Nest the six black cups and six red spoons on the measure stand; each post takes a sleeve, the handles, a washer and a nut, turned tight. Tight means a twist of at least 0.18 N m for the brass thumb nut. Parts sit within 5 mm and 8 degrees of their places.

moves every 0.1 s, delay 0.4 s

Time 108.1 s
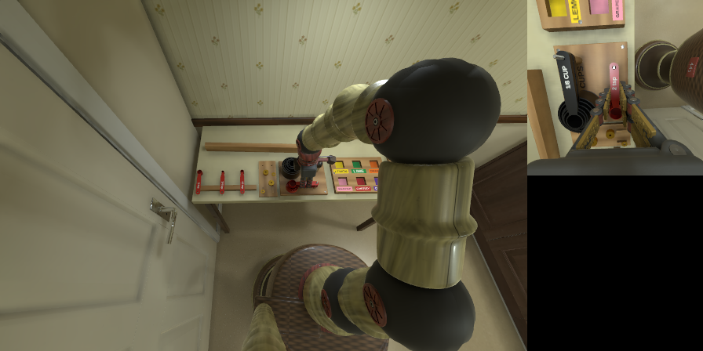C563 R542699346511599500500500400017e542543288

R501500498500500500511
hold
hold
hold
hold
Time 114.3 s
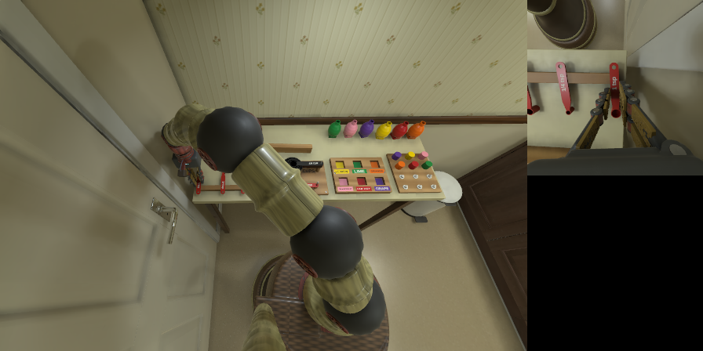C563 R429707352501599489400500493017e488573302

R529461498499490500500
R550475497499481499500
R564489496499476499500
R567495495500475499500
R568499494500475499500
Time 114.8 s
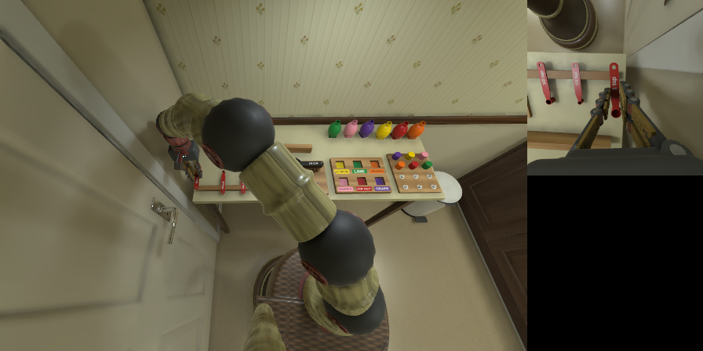C563 R431692352500600490400499490017e492565298

R568499495500474499500
R567498495499474499500
R568498495499474499500
R568499495500475499500
R568499495500475499500
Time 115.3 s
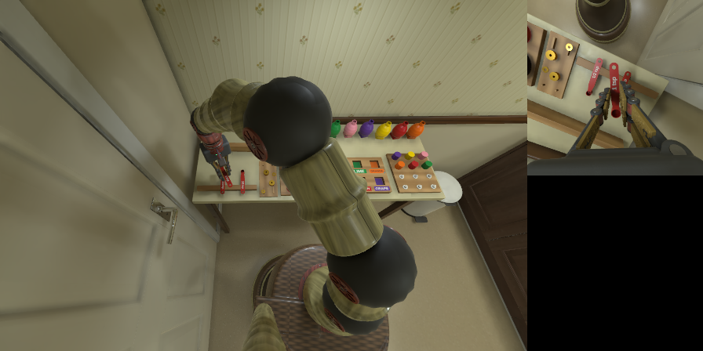C563 R460688350504599491411500454017e508552293

R568499495500474499500
R567498496500474499500
R567499495500475499500
R565499496500476499500
R559499496500478499500
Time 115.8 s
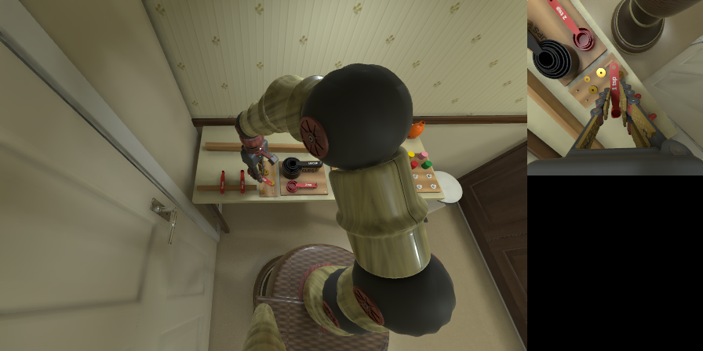C563 R495688348508599494441499419017e524544288

R551499496500480499500
R541501496500484499500
R531504497501488499500
R519507498500493499500
R509509499500497499500
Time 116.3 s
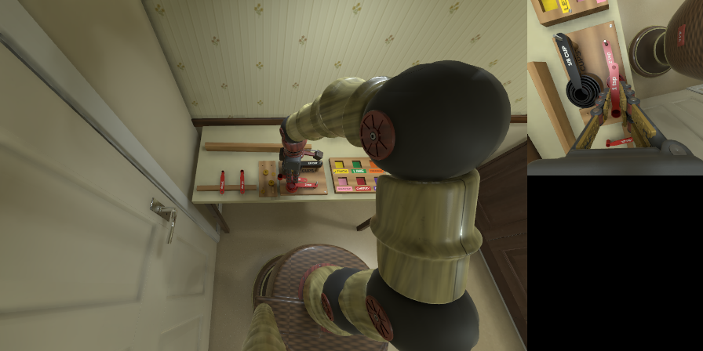C563 R528688347509600498481500402017e538540282

R503506500500499499500
hold
R501498499
hold
hold
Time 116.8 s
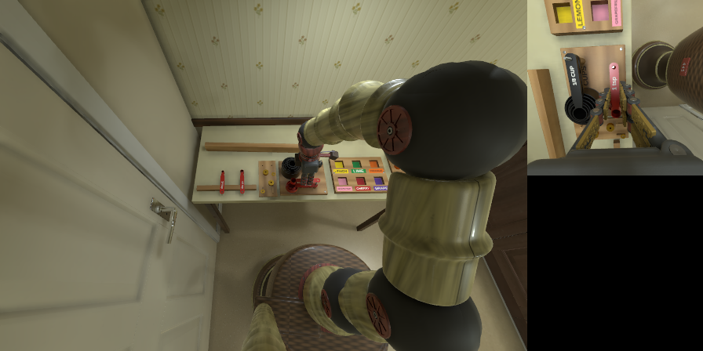C563 R542692346511599500500500400017e543540282

hold
hold
hold
R501503499
R501508499
R501511499
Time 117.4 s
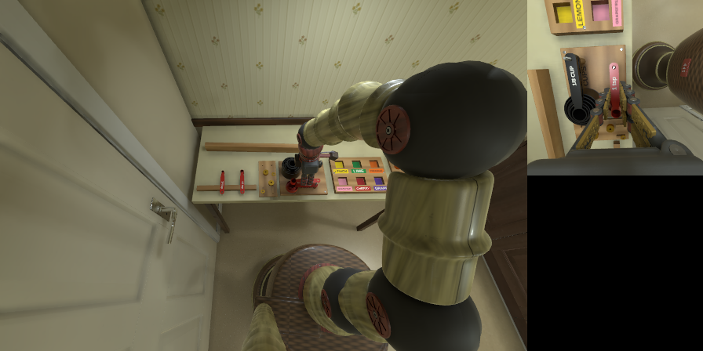C563 R542692346511599500500500400017e543540282

R501511498
R501509498
R500507499
R500505499
R501506498
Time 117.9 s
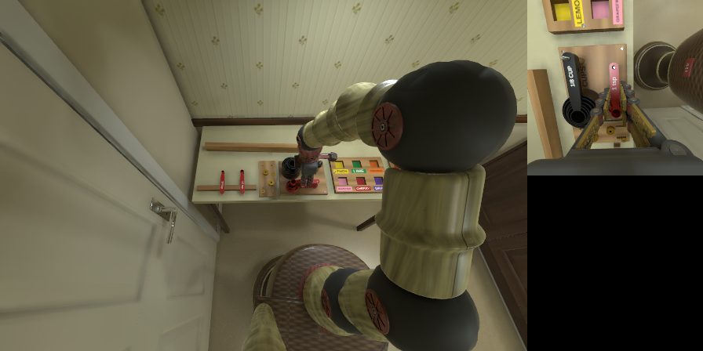C563 R542694346511599500500500400017e543542285

R501506498
R501506499
hold
R501500499500500500511
hold
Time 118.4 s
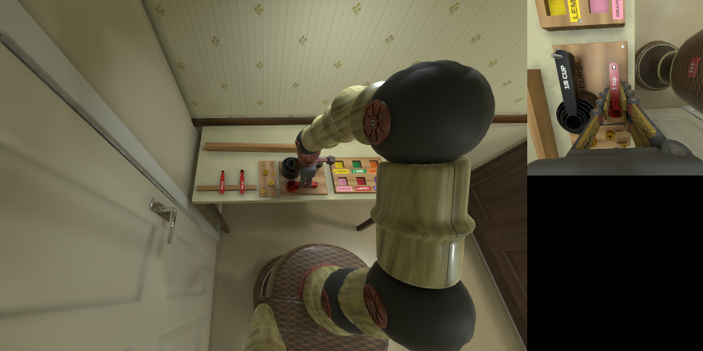C563 R542700346511599500500500400017e542544288

hold
hold
hold
Re499497505
hold
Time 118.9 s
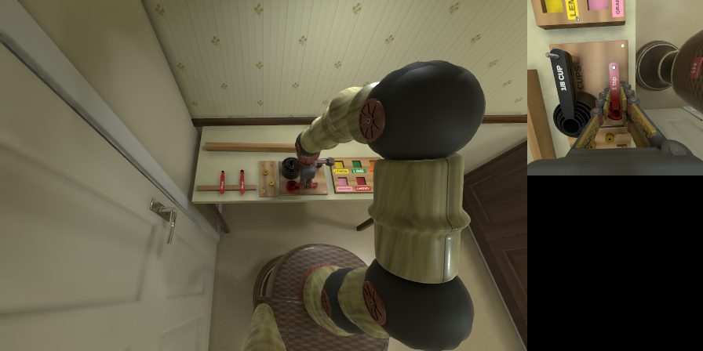C563 R542702346511599500500500400018e542545290

hold
R501489499
R499479499500501500500
R491468500501506500500
R481466501500513500500
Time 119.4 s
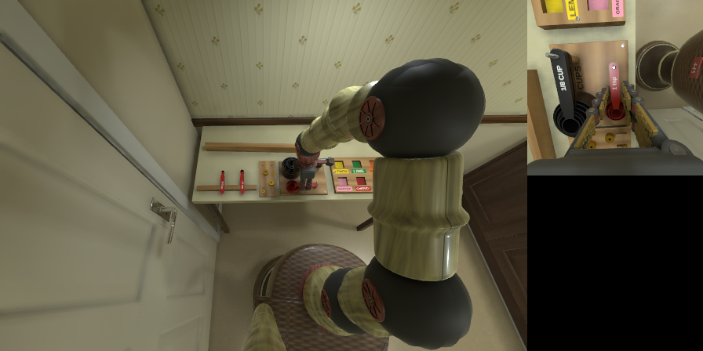C563 R542702346511599500500500400029e542545290

R467476503500522500500
R456491504500529500500
R450499505500532500500
R449499505500533500500
R449499504500533501500
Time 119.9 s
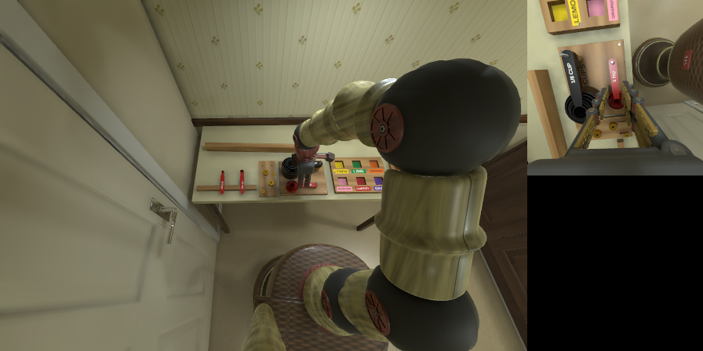C563 R538691346511599500491501400029e541540283

R450499504500533501500
R450499504500534501500
R449500504501534501500
R449500504501533501500
R450501504500533501500
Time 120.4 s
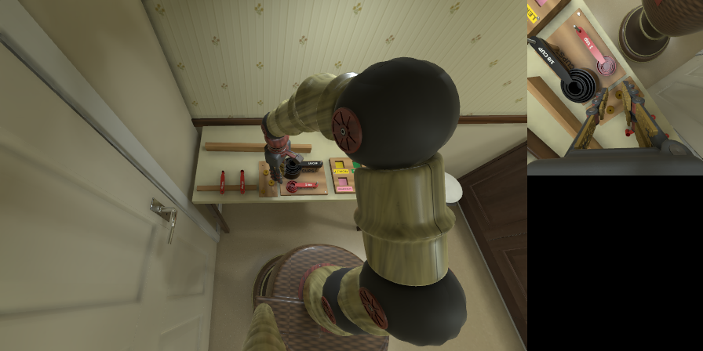C563 R513688349510599494439501421029e532543287

R455507504500530501500
R462516503500525501500
R475522501501517501500
R488524500501509501500
R497520499
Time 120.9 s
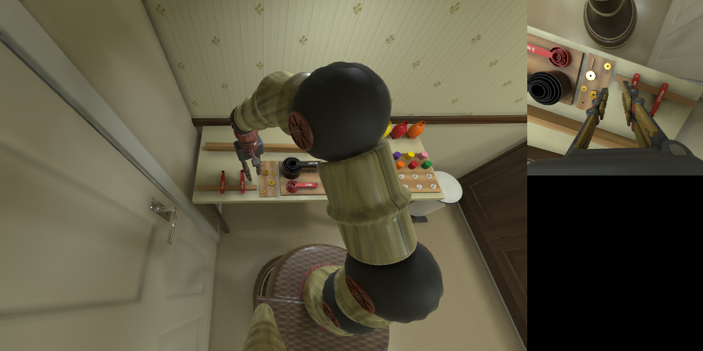C563 R487689351505599490405501469029e521547292

R500514498500501501500
hold
R501501499
hold
hold
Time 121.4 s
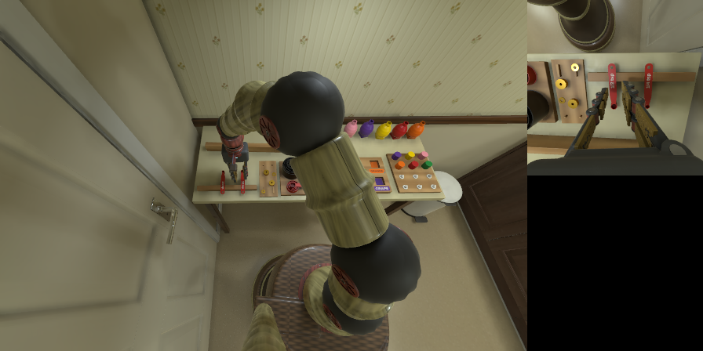C563 R475699352502599489400501495029e513555298

hold
R503502499
R505506500500499500500
R505509500500498500500
R503509500
R502508499
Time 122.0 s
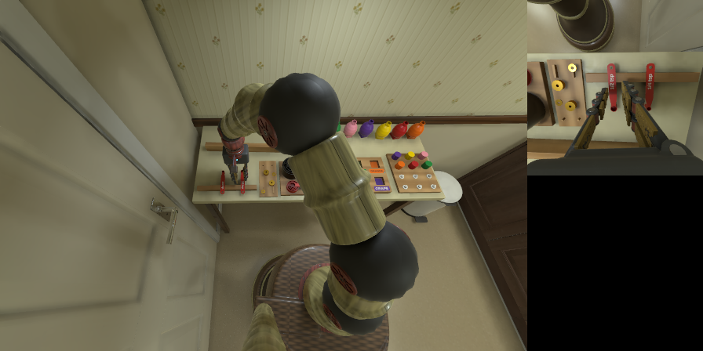C563 R475701353501599489400500495029e513556299

R501505498
R501502498
hold
hold
R501498500500500501483
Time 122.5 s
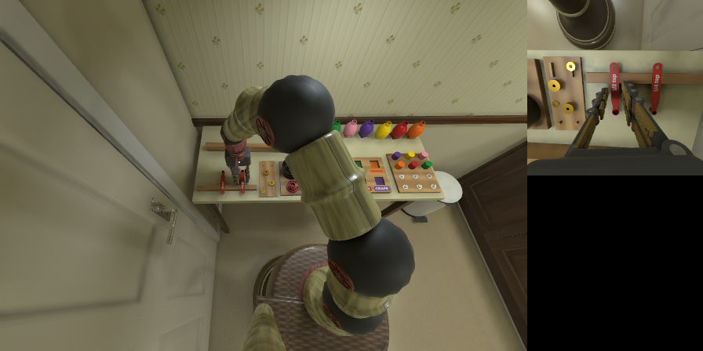C563 R476706353501599489400500494029e512558302

hold
hold
hold
hold
hold
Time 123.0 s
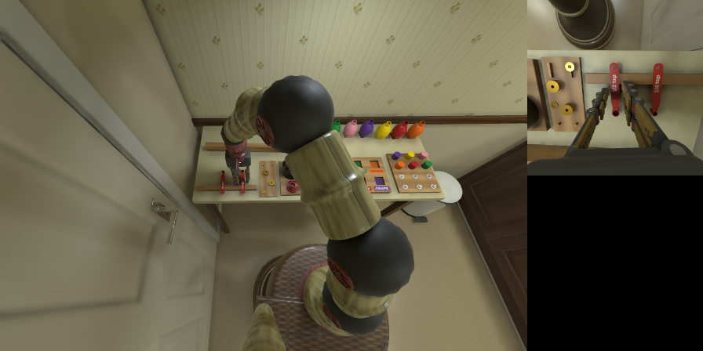C563 R476707353500599489400500494029e512559302

hold
hold
hold
R501498498500500500493
R501498498500500500504
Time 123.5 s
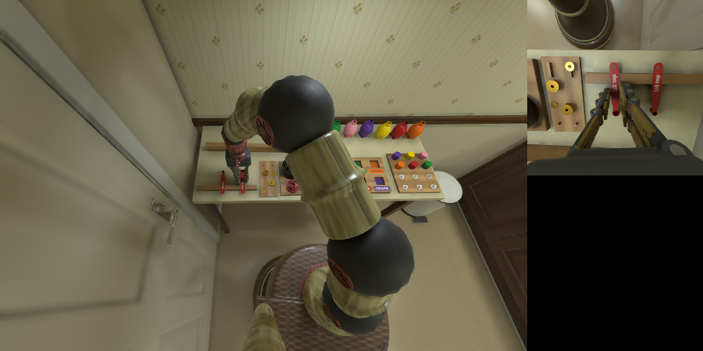C563 R476707353500599489400500494018e512559302

hold
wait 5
R500489499
R501479499
R502464499501499500500
R506457498500497500500
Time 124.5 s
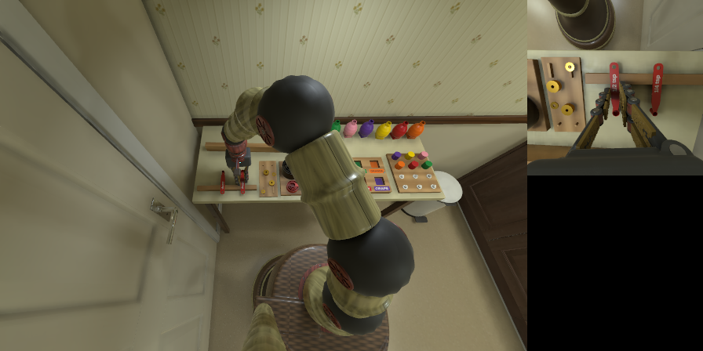C563 R476707353500599489400500494017e512559302

R521461497500487500500
R537474496499476500500
R548487494499470499500
R550495494500469499500
R550499493500468499500
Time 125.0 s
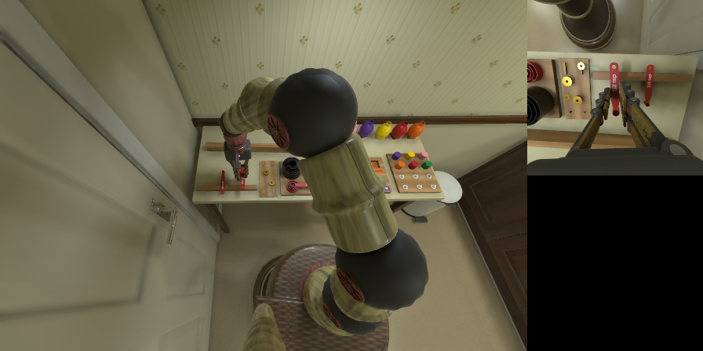C563 R478692353500599490401499490017e516552296

R550499493500467499500
R551498493500467499500
R551499494500467499500
R551499494500467499500
R550499494500468500500
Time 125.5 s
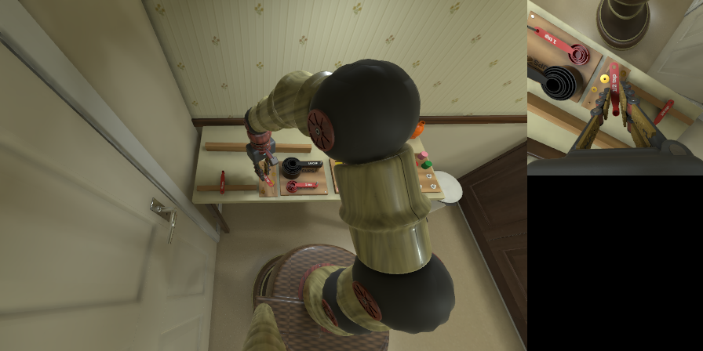C563 R499688350505599491417500444017e527545289

R547499493500469500500
R544499493500472499500
R536501495500477499500
R527504497500482499500
R516508498500489499500
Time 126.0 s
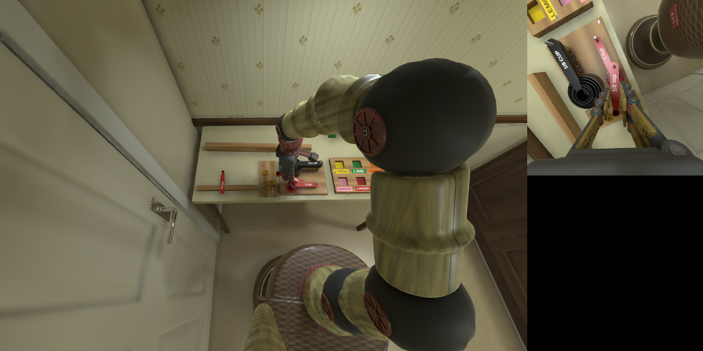C563 R525688348509600496462500407017e537541283

R508509499500495499500
R503505498
hold
hold
hold
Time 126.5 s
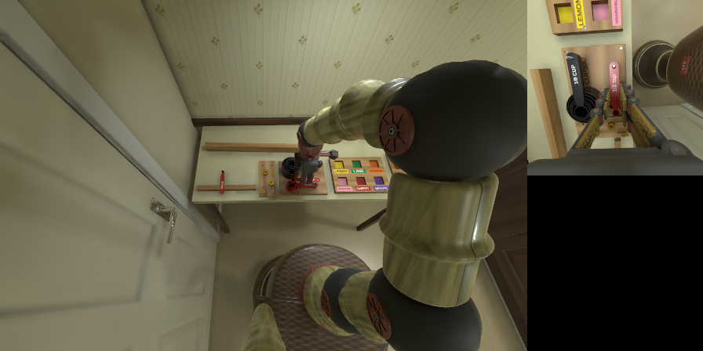C563 R542691346511599500500500400017e543540282

hold
R501499500
hold
hold
R500504499
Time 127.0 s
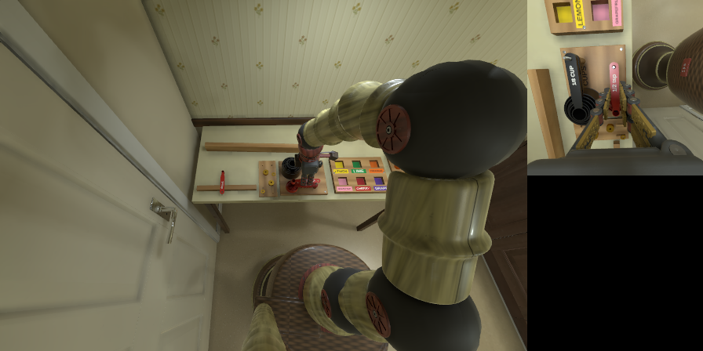C563 R542692346511599500500500400017e543540282

R500510498
R500512499
R501510499
R501508499
R501508498
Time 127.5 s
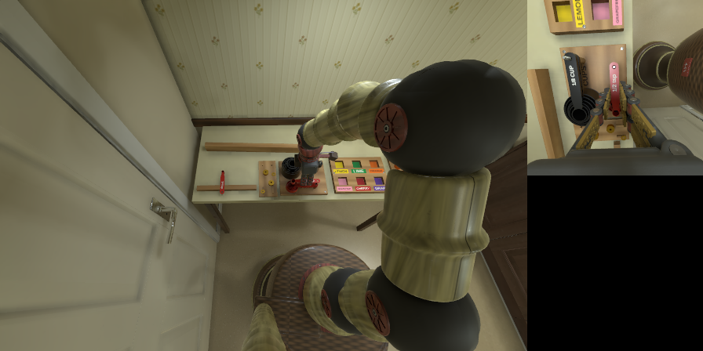C563 R542693346511599500500500400017e543541283

R501507498
R501506498
R501503499
R501501499500500500511
hold
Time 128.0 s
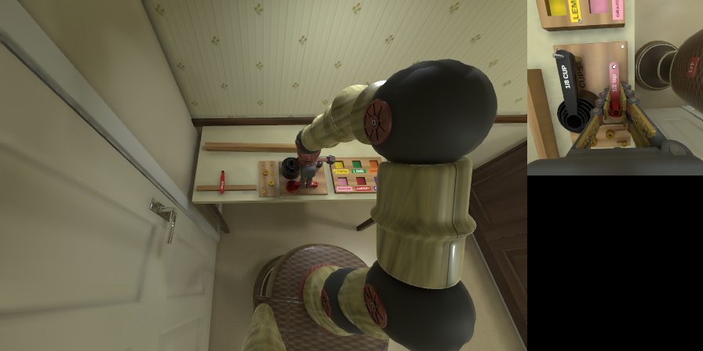C563 R542699346511599500500500400017e542543288

hold
hold
hold
hold
hold
hold
